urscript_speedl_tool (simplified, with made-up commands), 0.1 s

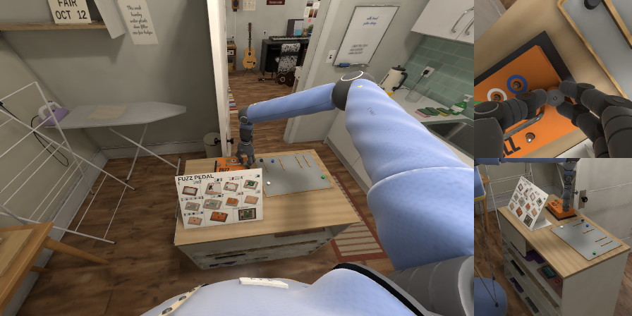R 51 788 694, 0 100 0, 82 0 -57, 13, tips 0 -19 174, 15 17 176, -15 16 176. Base. Camera 868, 0 73 68, 100 0 0

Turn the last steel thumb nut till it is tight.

speedl(in_tool([0.000, 0.000, 0.000, 0.00, -0.01, 1.84]), a=5)
rq_move(255)
set_thumb([0.000, -0.013, 0.013])
set_index([0.000, 0.000, 0.000])
set_middle([0.000, 0.002, 0.011])
set_base([0.000, 0.000, 0.00])
